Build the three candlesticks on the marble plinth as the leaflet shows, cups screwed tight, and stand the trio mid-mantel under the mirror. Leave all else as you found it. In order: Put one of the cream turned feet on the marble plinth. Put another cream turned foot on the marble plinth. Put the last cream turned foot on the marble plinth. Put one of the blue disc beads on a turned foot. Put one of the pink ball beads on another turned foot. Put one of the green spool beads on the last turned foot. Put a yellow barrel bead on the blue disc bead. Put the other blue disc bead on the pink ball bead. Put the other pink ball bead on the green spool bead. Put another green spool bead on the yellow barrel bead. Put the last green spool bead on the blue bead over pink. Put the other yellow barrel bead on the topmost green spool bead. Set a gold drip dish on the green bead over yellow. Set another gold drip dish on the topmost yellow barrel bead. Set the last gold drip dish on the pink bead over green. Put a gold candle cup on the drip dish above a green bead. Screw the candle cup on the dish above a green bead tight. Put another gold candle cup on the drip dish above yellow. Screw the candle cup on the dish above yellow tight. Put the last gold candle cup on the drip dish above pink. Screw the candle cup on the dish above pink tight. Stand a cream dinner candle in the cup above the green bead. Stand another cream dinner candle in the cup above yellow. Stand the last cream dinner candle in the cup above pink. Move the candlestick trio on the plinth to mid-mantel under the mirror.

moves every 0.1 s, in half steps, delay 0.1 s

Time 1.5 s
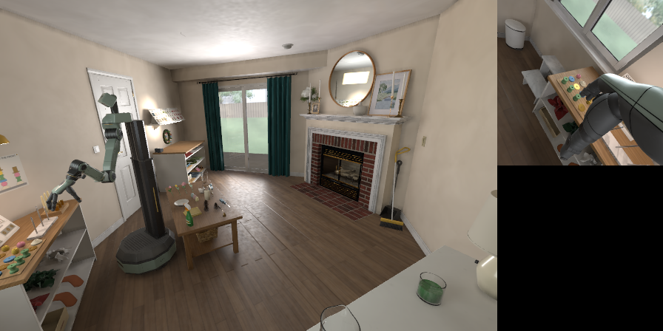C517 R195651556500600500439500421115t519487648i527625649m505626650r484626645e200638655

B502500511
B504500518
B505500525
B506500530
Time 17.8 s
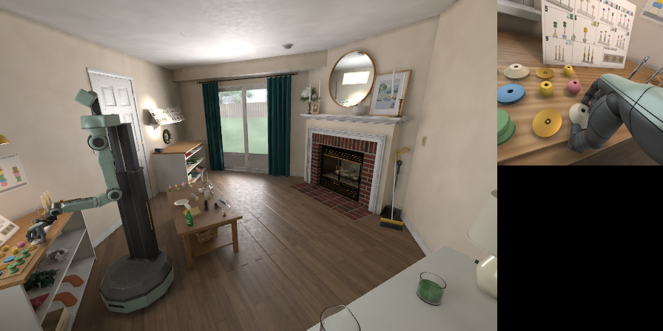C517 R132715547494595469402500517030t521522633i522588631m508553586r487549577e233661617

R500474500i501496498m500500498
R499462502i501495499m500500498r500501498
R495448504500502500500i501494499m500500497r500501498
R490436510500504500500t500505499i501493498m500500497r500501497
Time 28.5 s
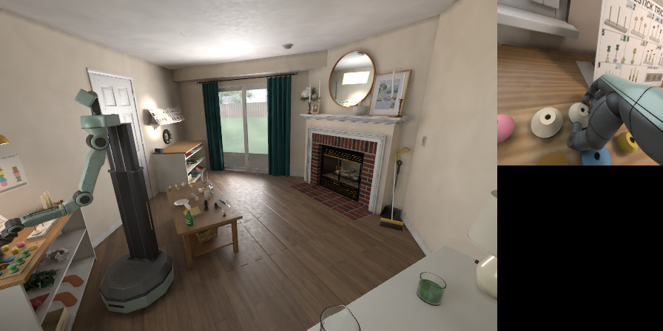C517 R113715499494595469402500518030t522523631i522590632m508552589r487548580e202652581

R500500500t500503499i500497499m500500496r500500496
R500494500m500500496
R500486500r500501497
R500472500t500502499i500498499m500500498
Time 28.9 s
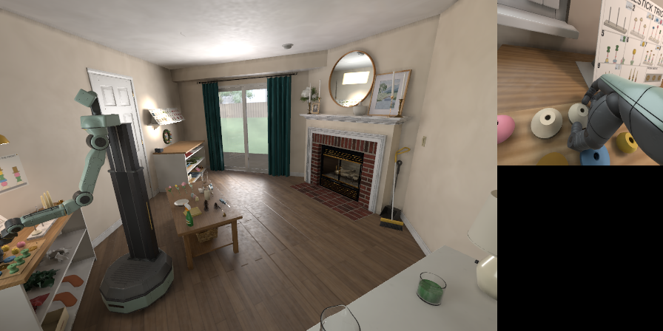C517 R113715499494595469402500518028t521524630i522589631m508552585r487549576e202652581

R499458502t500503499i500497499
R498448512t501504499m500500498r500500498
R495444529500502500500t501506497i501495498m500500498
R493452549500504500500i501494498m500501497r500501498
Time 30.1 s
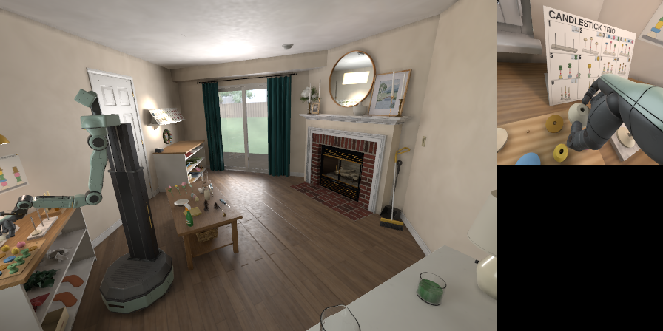C517 R108690531492595469403500525028t523524629i522589631m508554577r487552569e208657597

R487472571501506498500
R487472571500506500500
R488472569500506500500
R489472572502506501500
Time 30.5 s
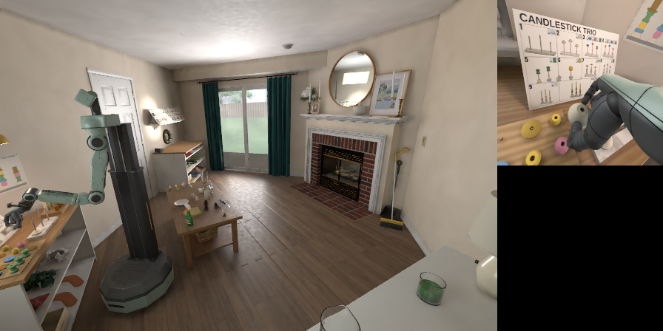C517 R105684547491595469404500529028t523524629i522589631m508554576r487551567e210658602

R489470572502506501500
R487470571500506500500
R487472571500506500500
R487472571503506499500
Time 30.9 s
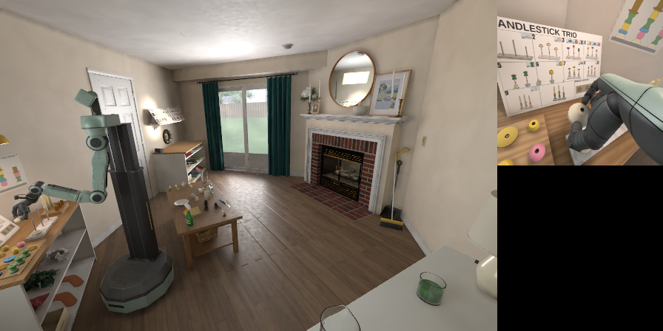C517 R103677562489595469406500533028t523524629i522589631m508554576r487551567e211659605

R488472569503504499500
R488470569500504500500
R487470571500506500500
R487472571501506498500
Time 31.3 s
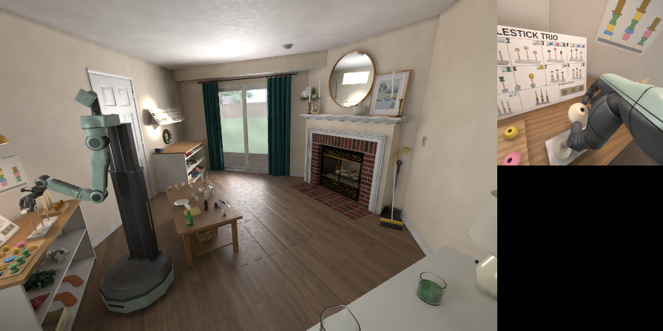C517 R100671578488595470407500536028t523524629i522589631m508554576r487551567e210659608

R488472569502506501500
R491478561502506501500
R493490549
R495504529
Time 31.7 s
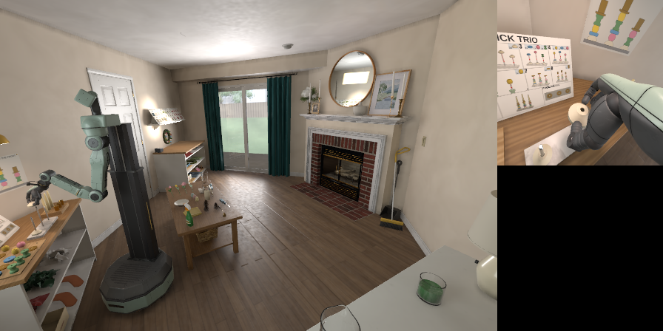C517 R098666593487595471408500540028t523524629i522589631m508554576r487551567e207658611

R498514512
R500512504
R500504500500502500500
R500500500
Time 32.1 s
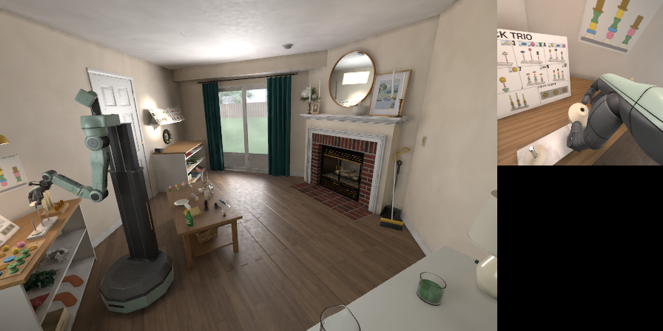C517 R097668595487595471409500540028t523524629i522589631m508554576r487551567e208658612

hold
hold
hold
R502504501500500504500
R503508502499500506500
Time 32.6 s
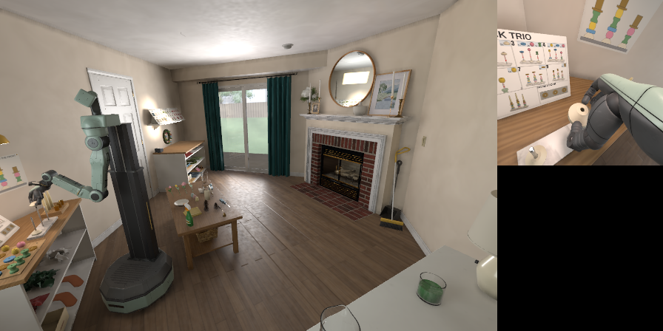C517 R097668595487595471409500541028t523524629i522589631m508554576r487551567e208658611

R506508501497500505500
R504510500
R500512500
R500516500
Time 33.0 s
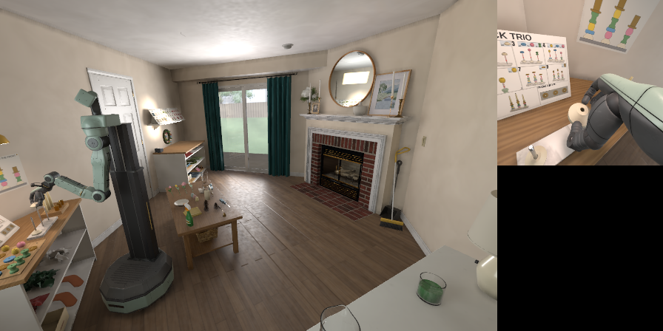C517 R098670596484594470409497541028t523524629i522589631m508554576r487551567e212659612

R500526500
R500536500
R500540500502500501500
R500542500
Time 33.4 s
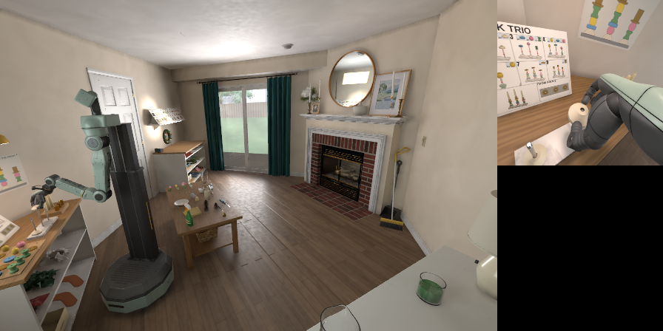C517 R098677596484594470409498541028t523524629i522589631m508554576r487551567e214660612

R500542500503500499500
R500544500
R501546498503500499500
R501548498
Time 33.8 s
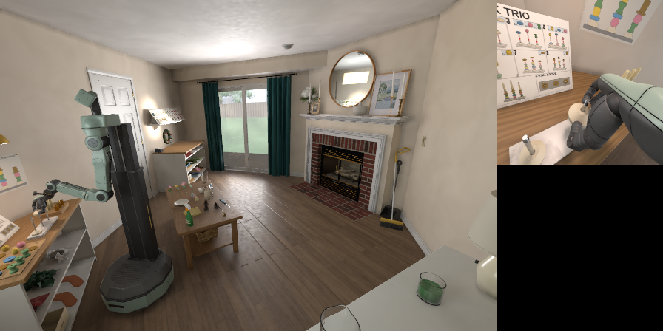C517 R097686596485595471409497541028t523524629i522589631m508554576r487551567e217660612

R500556500
R502564501
R502568501
R500566500
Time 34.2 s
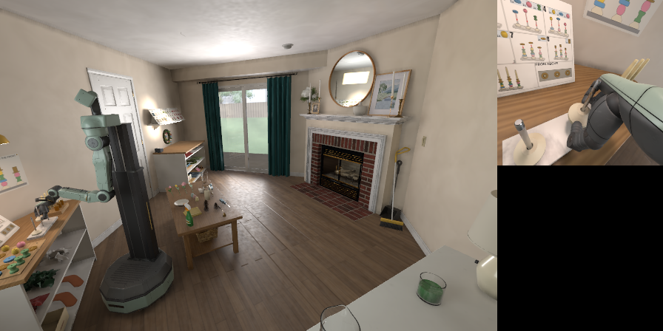C517 R098699596485595472409497540028t523524629i522589631m508554576r487551567e220660613

R500554500
R500540500
R500526500
R502518501t500508498i501492497
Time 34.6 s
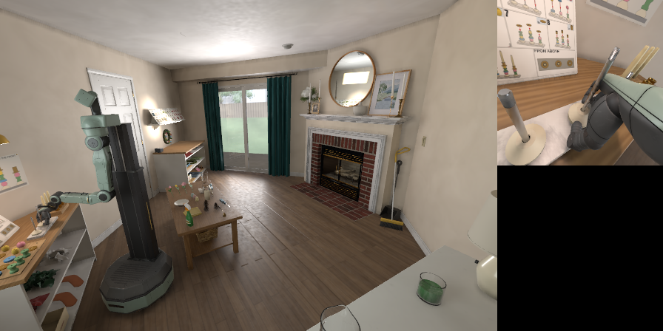C517 R098711596485595472409497541028t523524629i522589631m508554576r487551567e221660613

R500510500t500503499i500497499
Rt500499500i500500501
R500500500i500501502
Rt500498500i500501503
Ri500502503
Rt499497503i499502505
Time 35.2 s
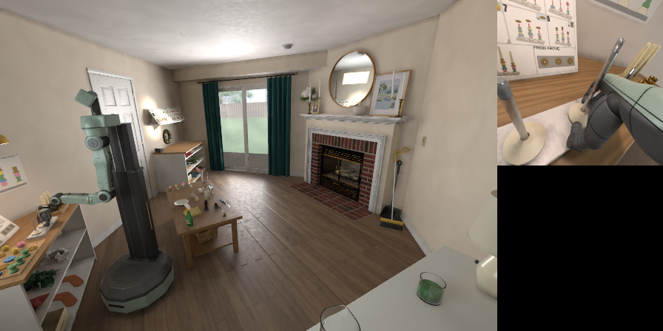C517 R098712596484595472409497541030t522523629i522591633m508554576r487551567e221660613

Rt496494509i498503508m500499504r500499504
Rt497495508i498504506m500500507r500499506
Rt497498504i499505504m500500507r500499506
Rt501499500i499506502m500500507r500499506
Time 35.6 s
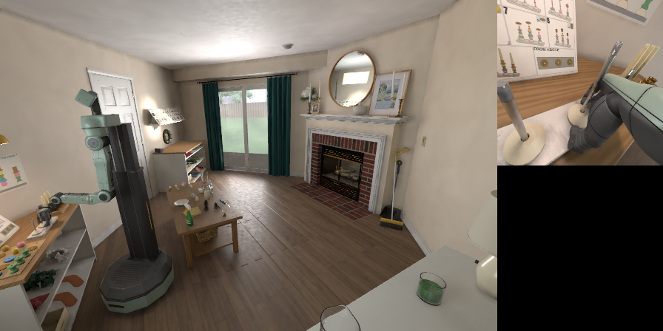C517 R097711596484595472409497541035t520519637i520593641m508553582r487550572e221660613

Rt500498500m500499506r500499506
Rt499498501i499506501r500499505
Rt499498502m500500502
Rt499497502i499506501
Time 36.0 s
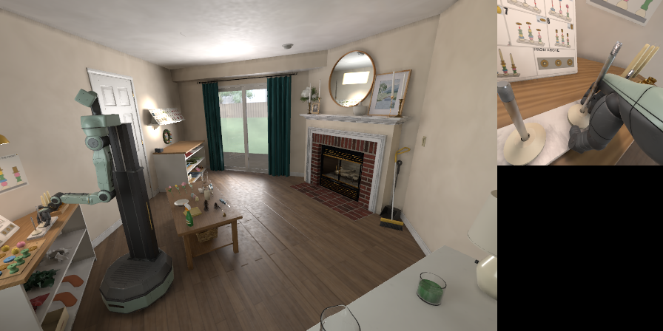C517 R097711596484595472409496541036t520519637i520595642m508552589r487549579e221660613

R500508500
R501500498m500500501
R503488499t499496501
R504468500i500499499
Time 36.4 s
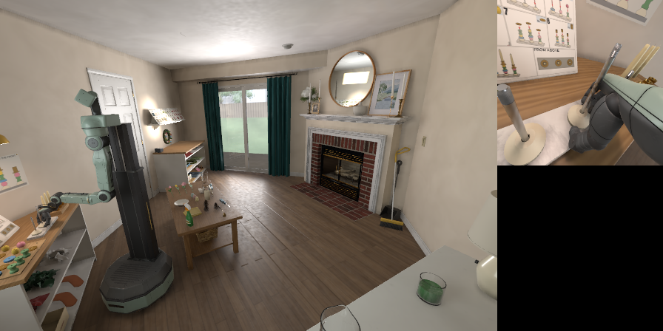C517 R098711596485595472409497541040t520517638i519600643m508552590r487549580e221660613

R509456505t500500499i500496498
R527468513t501502499i501496497
R547486522500498500500
R566498530500496500500
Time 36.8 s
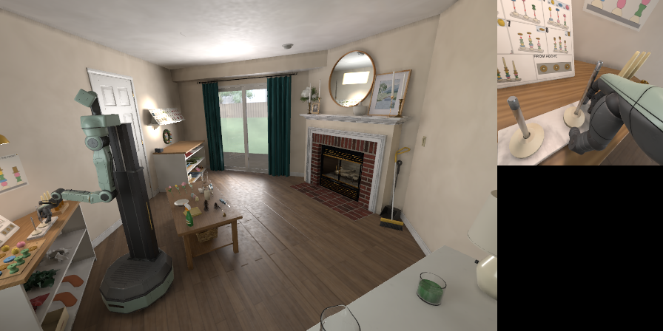C517 R102704598484595472409497541038t520516638i520596640m508552590r487549580e224661613

R580500529499494497500
R580498509499494497500
R570498478500496500500t500502497i500498497
R556498442500494500500t500502500i500498500
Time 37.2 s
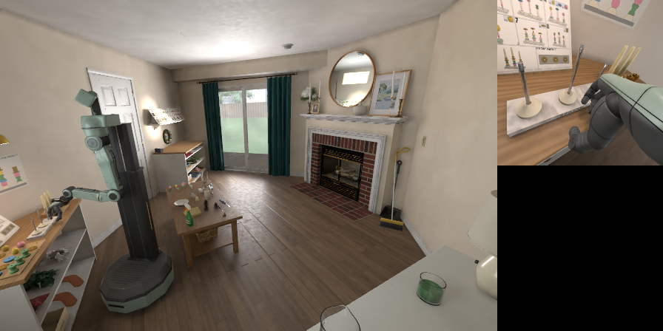C517 R118703601486595471407497537038t520517638i520595639m508552590r487549580e240660614

R545498417499494497500t501506499i501495499m500500498r500500498
R533496406499494497500t501501499i500499500m499500500r500499500
R524496401498494499500t500503499i500497499m500500499r500500499
R520496396498494499500t500505499i501494498m500500496r500500497
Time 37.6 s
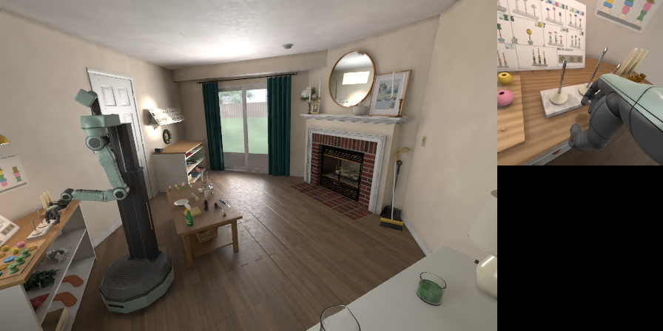C517 R128702583487595471406497533032t521521636i521592638m508552589r487548579e247659619

R518496395499494497500t500508499i501492498
R513494395498494499500t501505499m500500496r500500496
R510496398498494499500t500494500i499507501m500500504r500500504
R505496397499494497500t500492499i499508499
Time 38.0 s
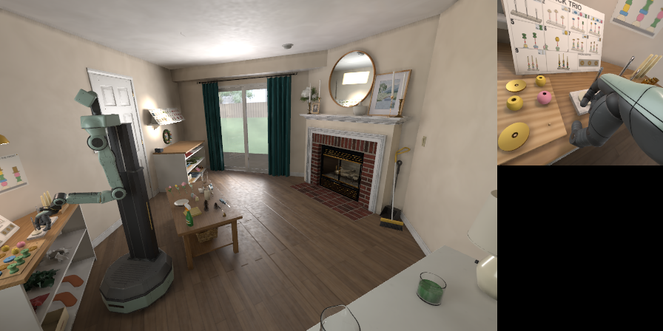C517 R131701560488595471405497530022t521528635i522584636m508552584r487549575e240660621

R500494394497494498500
R493494395497494498500
R489496397499494497500
R485496397
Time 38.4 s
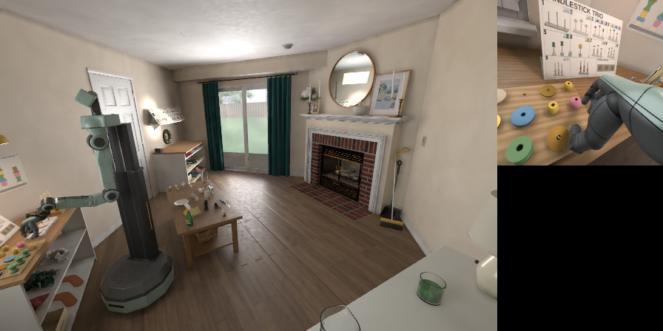C517 R131700538490595470404499526033t521520634i521592635m508552589r487549580e228661613

R482494398498494499500
R481494400
R480496401498494499500
R481494400
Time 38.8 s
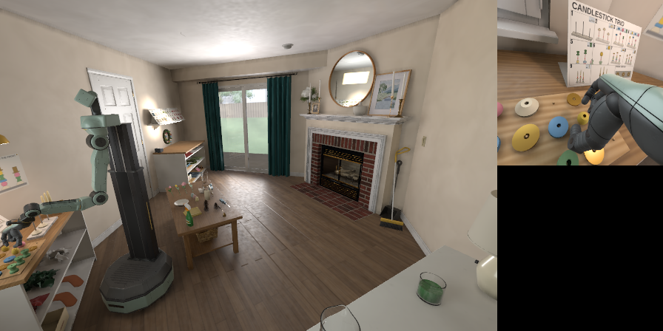C517 R127699515492595470403499523033t521520634i521592635m508552589r487549580e216659598

R481494400500496500500
R480494401500494500500
R483498408498494499500
R486510428
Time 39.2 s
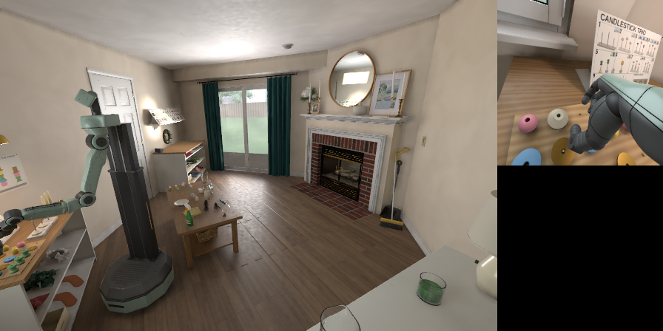C517 R123699493494595470402500519033t521520634i521592635m508552589r487549580e207653581

R489522450497498501500
R494526474
R498522492
R500514500
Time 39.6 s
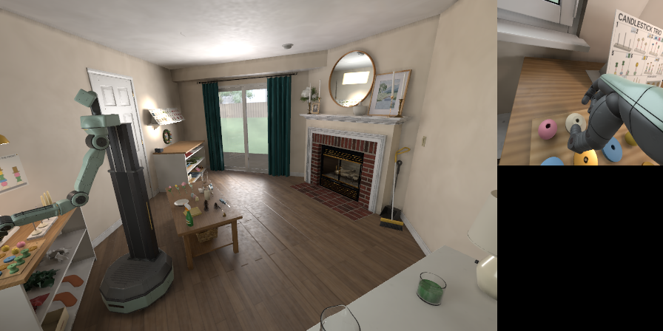C517 R121703483495595469402500518033t521520634i521592635m508552589r487549580e202648572

R501504503500500500500
hold
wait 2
R500508500
R500518500
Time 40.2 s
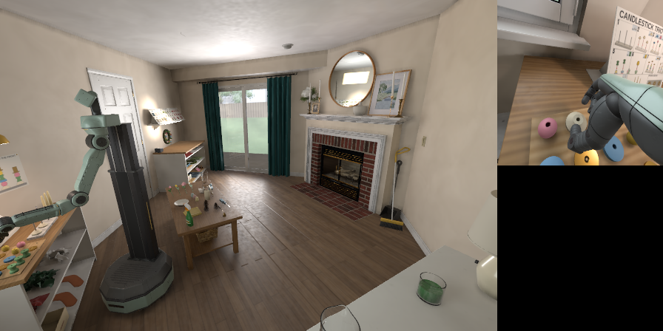C517 R121704483495595469402500518033t521520634i521592635m508552589r487549580e202648572

R499530502
R499538502
R502536501
R502528501
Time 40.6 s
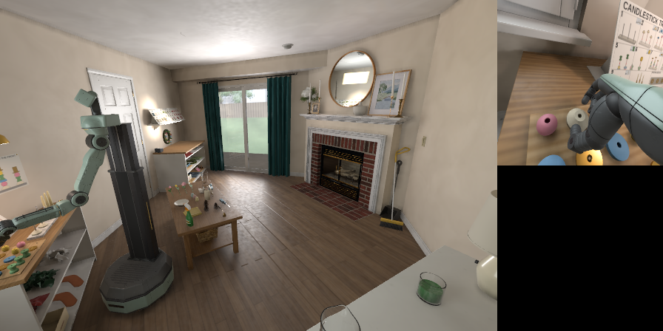C517 R121710483495595469402500518033t521520634i521592635m508552589r487549580e202647572

R500520500
R500514500
R500508500
hold
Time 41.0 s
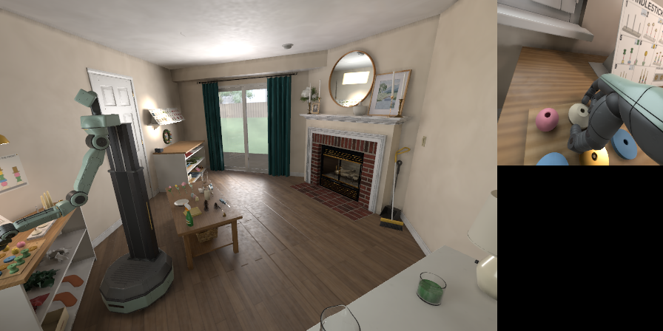C517 R121715483495595469402500518033t521520634i521592635m508552589r487549580e201647571

Rt501502497i501499497
Rt501505495i501496495
Ri501496496
Rt500499501i500500501
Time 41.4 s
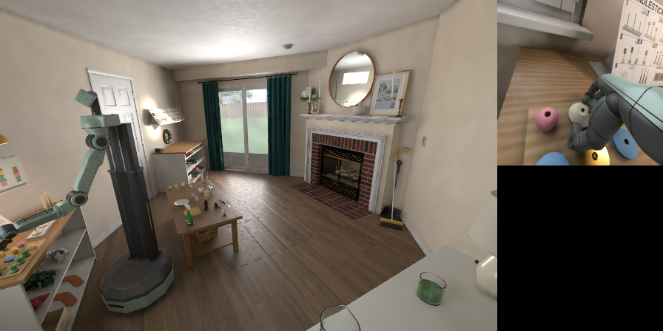C517 R121716484495595469402500518029t522523630i522590631m508552589r487549580e201647571

Rt499501502i500497501m500500499r500500498
Rm500500497r500500496
R500500500t500503500i501497499m500500496
R500494500t500503499m500500496r500500497
R500486500m500500497
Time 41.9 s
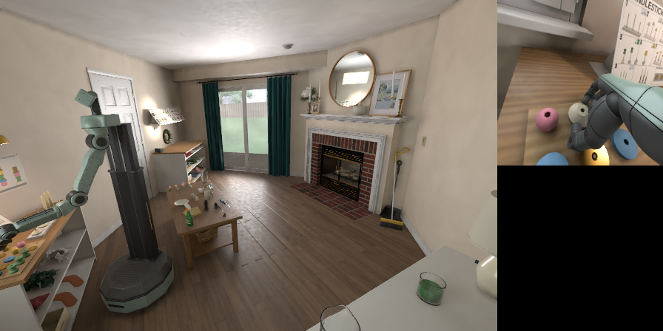C517 R121715484494595469402500518029t521523631i522589632m508553587r487549577e201647571

R500472500i500498499r500501498
R499458502m500500499
R497446514t501503499i500497499m500500498r500501498
R492442530t501506497i500495498m500500497r500500498
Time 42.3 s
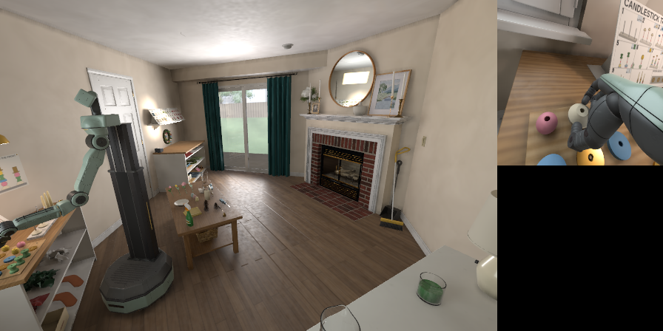C517 R121710484494595469402500518028t521524631i522588631m508553584r487550574e202648572

R486450549500502500500i501494498r500500498
R482462564500504500500t501507497m500500498r500501498
R483470571i501492497m500501498r500501498
R481470570500504500500t500510497i501490497m500501498r500501498
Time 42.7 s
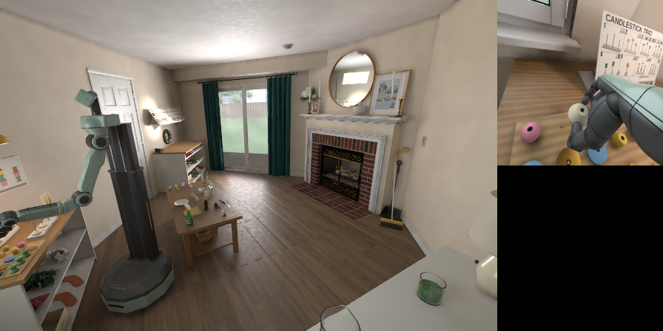C517 R119699494494595469402500519028t522524630i522589631m508553581r487550572e204651579

R481470570500504500500t500510497m500501498r499500498
R481470570503504499500
R481470570503504499500i502489497m500500498r500501498
R481470570500504500500
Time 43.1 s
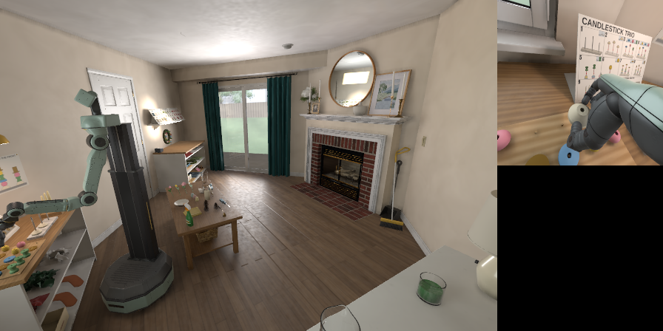C517 R114692509493595469402500522028t522524630i522589631m508554578r486551569e206654588

R483470571500504500500
R482468568
R481470570502504501500
R481470570500504500500
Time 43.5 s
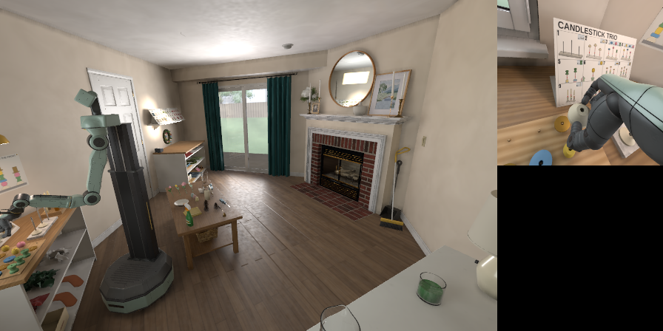C517 R110685525492595469403500524028t522524630i522588631m508554577r486552568e207656594

R481470570501504498500
R481470570500504500500
R481468570502504501500
R481468570502504501500
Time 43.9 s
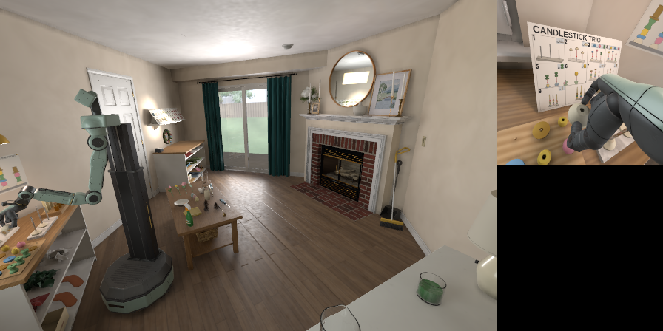C517 R106678540492595469404500527028t522524630i522588631m508554577r487552568e208657599

R481470570500504500500
R481470570501504498500
R481470570503504499500
R481470570502504501500
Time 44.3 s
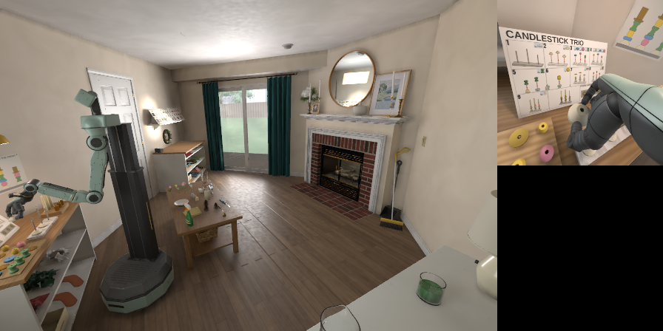C517 R102671556491595469405500530028t522524630i522588631m508554577r487552568e206657603

R483472571500504500500
R482474573500504500500
R482478573500504500500
R479486573500504500500
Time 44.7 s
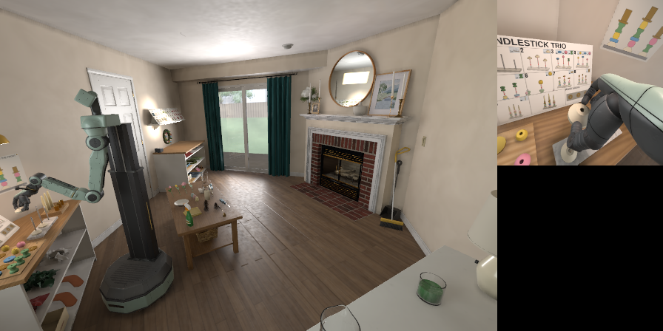C517 R098665572490595470405500532028t522524630i522588631m508554577r487552568e204657606

R478492575502504501500
R480500576502506501500
R481510574
R482516573500504500500
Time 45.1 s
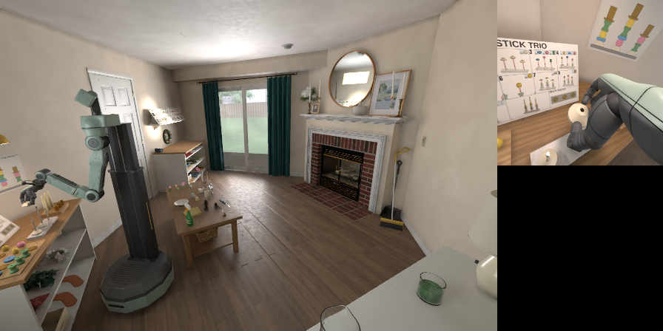C517 R093664588489595470406500535028t522524630i522588631m508554577r487552568e202657610

R482524573501504498500
R483530571502504501500
R484534569502506501500
R483536566
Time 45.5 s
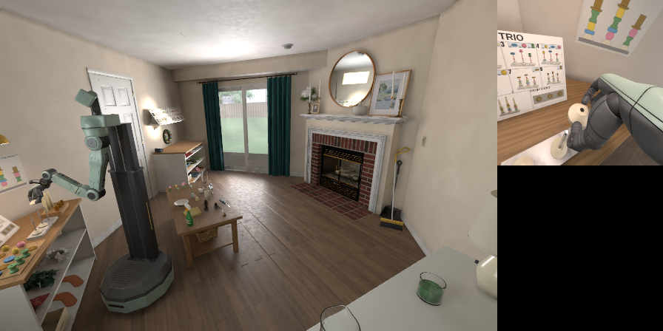C517 R089669604488595470407500538028t522524630i522588631m508554577r487552568e201657614

R484536560502504501500
R489536549
R493532528
R498524512500502500500
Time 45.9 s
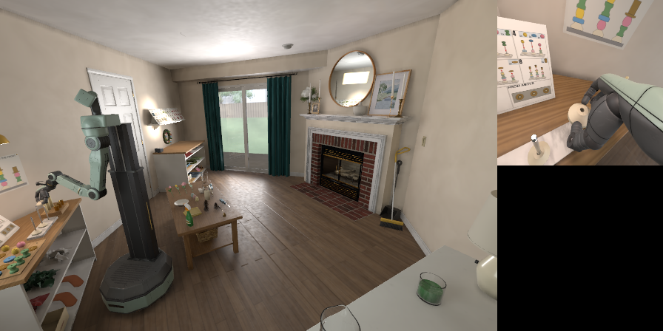C517 R086677617488595471408500540028t522524630i522588631m508554577r487552568e201657617

R501512503
hold
hold
hold
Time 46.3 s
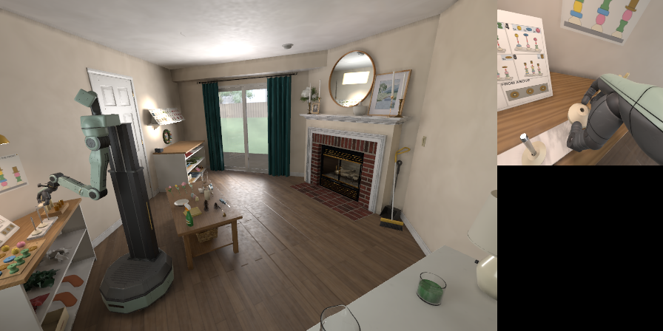C517 R086680619488595471409501541028t522524630i522588631m508554577r487552568e202657617

hold
R502502501500500504500
R503506502499500506500
R503508502499500506500
R502510501
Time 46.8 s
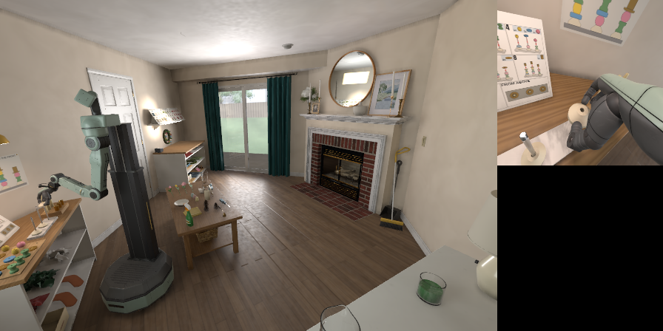C517 R086681619485594471409498541028t522524630i522588631m508554577r487552568e204657617

R500512500499500502500
R500514500
R500522500
R500530500
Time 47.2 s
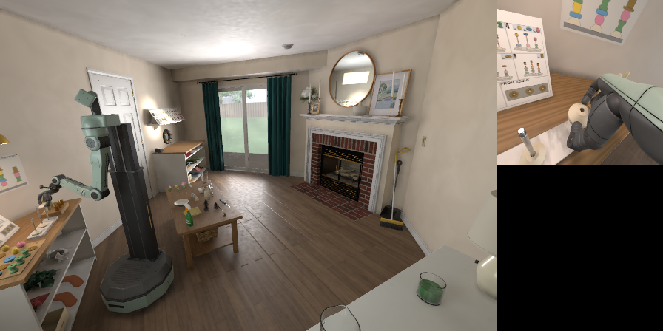C517 R086683619484594470409497541028t522524630i522588631m508554577r487552568e206658617

R500536500
R500540500
R500542500503500499500
R500540500
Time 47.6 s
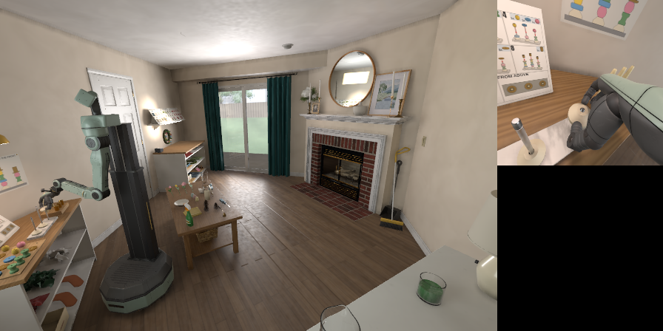C517 R086691619484594470409497541028t522524630i522588631m508554577r487552568e208658617

R501540498503500499500
R501542498
R500546500
R500550500
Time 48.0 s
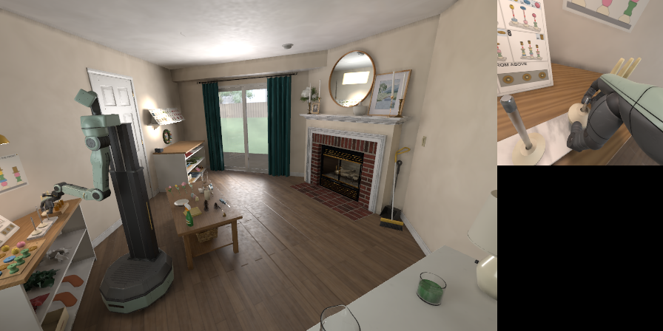C517 R086700619485595472409497540028t522524630i522588631m508554577r487552568e209659616

R500544500502502501500
R500534500
R502524501
R500518500500500500500t500508498i501492497m500500499
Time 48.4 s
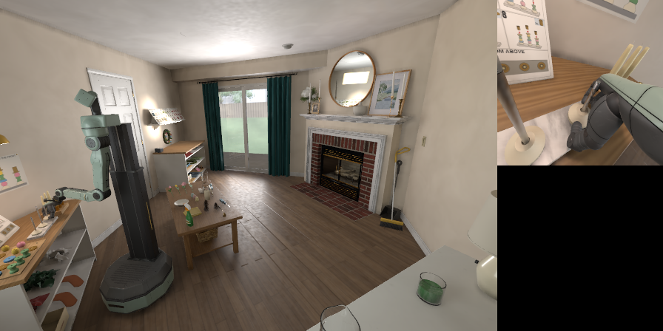C517 R086710619484595472409497541028t522524630i522588631m508554577r487552568e210659616

R500510500t500503499i500497499m500500499
Rt500499500i500500501m500500501
Ri500501502m500500501
Rt500498500i500501503
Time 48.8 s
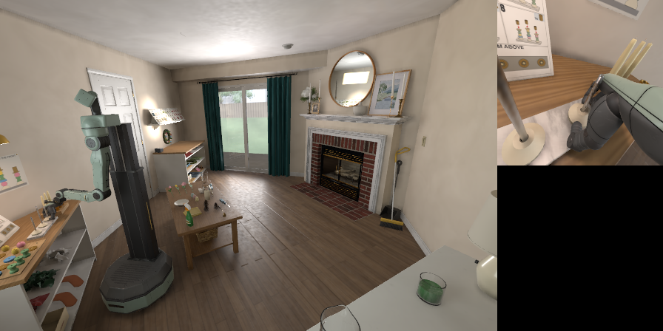C517 R086712619484595472409497541028t522524630i522589632m508554576r487552568e210659616

Ri499502503
Rt499496503i499503505
Rt497495508i499503508m500499504r500499503
Rt496497507i498505507m500500507r500499506
Ri498505504m500500507r500499506
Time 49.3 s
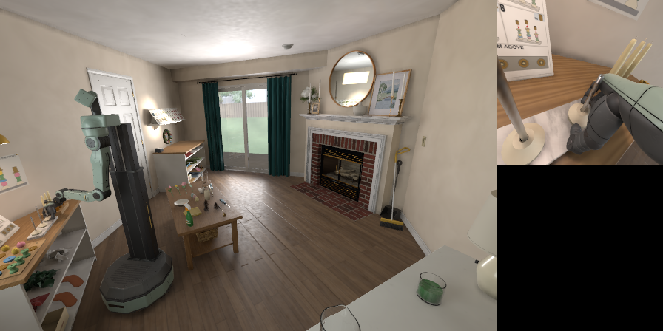C517 R086712619484595472409497541035t521519633i521592639m508553578r487552568e210659616

Rt500499502i498507502m500500507r500499506
Rt500499501i499507501m500499505r500498505
Rt500498501i499506500m500499504r500498505
Rt501497501i499505500m500500502
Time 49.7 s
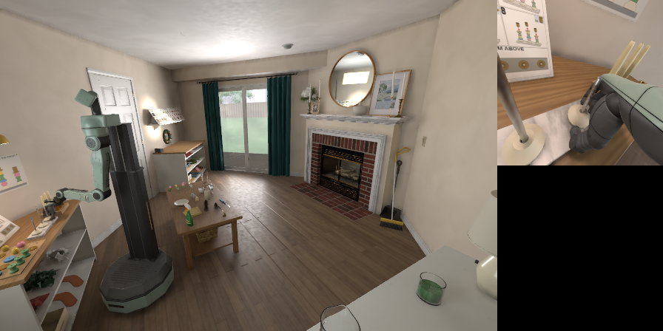C517 R086711620484595472409496541036t519519637i520595643m508553587r487549577e210659616

hold
R501508498
R501498498i500502500
R501484498t501496501i500502499
